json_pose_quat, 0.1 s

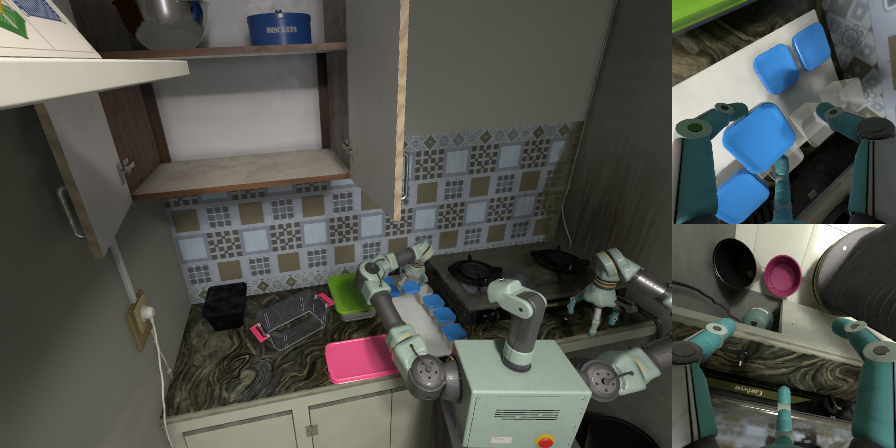R 325 -401 1014, 0 0 -100, 0 100 0, 118, tips 0 -67 147, 58 34 146, -58 34 146. L 648 171 967, 44 12 -89, 86 24 45, 86, tips 0 49 147, 44 -28 147, -44 -28 146. Base. Camera -636 398 1864, 90 6 -43, 4 -100 -4
{"right": {"position": [0.325, -0.401, 1.014], "rotation": [0.001, -0.001, -1.000, 0.000], "gripper": 0.118, "thumb": [0.000, -0.067, 0.147], "index": [0.058, 0.034, 0.146], "middle": [-0.058, 0.034, 0.146]}, "left": {"position": [0.648, 0.171, 0.967], "rotation": [0.141, 0.588, 0.775, 0.185], "gripper": 0.086, "thumb": [0.000, 0.049, 0.147], "index": [0.044, -0.028, 0.147], "middle": [-0.044, -0.028, 0.146]}, "base": [0.000, 0.000, 0.000]}

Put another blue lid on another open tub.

{"right": {"position": [0.326, -0.401, 1.013], "rotation": [0.002, -0.001, -1.000, -0.001], "thumb": [0.000, -0.068, 0.146], "index": [0.058, 0.033, 0.146], "middle": [-0.058, 0.033, 0.146]}, "left": {"position": [0.663, 0.116, 0.966], "rotation": [0.138, 0.582, 0.779, 0.186], "gripper": 0.083, "thumb": [0.000, 0.049, 0.146], "index": [0.042, -0.027, 0.147], "middle": [-0.042, -0.027, 0.146]}}
